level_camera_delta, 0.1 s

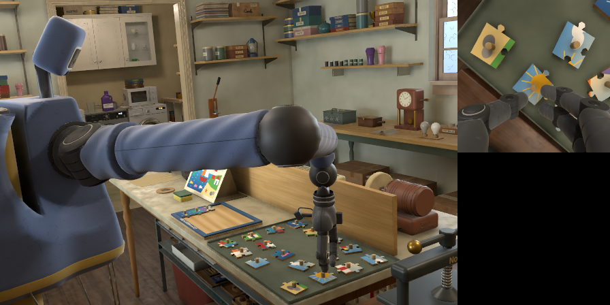R 236 597 1266, 0 100 1, 36 -1 93, 17, tips 0 -20 176, 15 19 178, -15 19 178. Base. Camera 656, -2 20 98, 100 8 0

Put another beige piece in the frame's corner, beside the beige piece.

R500500500500500500499t500501500i500500500m500500500 B500500500
